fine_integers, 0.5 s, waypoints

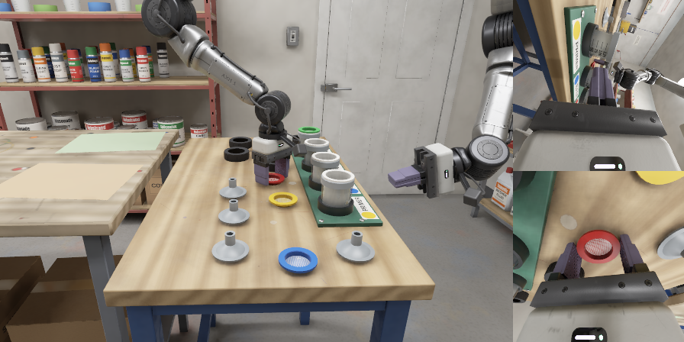R 76 -193 878, 0 0 -100, 69 -72 0, 63. L 237 54 932, 0 -97 -25, 0 -25 97, 0. Base. Camera 870 -251 1210, -93 2 -37, 2 100 0
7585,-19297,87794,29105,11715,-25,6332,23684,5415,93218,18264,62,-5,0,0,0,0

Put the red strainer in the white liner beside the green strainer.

7482,-19052,90366,29119,11878,-58,5920,23698,5440,93226,18320,43,10,34,-45,-1,0
